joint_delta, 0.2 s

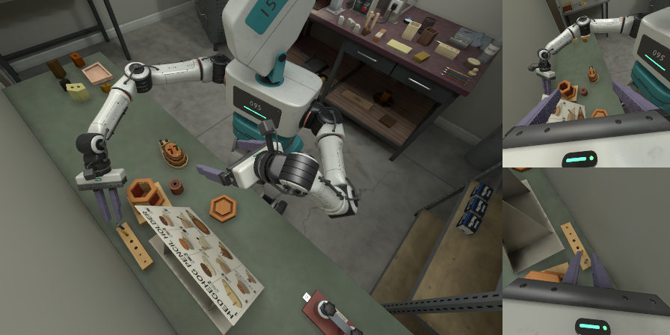R joints 99 34 -104 60 -66 53 -22, 704 -191 981, 42 39 -82, 67 -74 -1, 25. L joints 89 33 -36 83 120 -101 143, 436 78 1266, -11 -79 -60, -97 21 -10, 128. Torso joints 351. Base. Camera 717 319 1789, -48 -26 -84, -56 82 7

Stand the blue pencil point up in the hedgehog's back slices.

R486491497486494483504500 B500500500
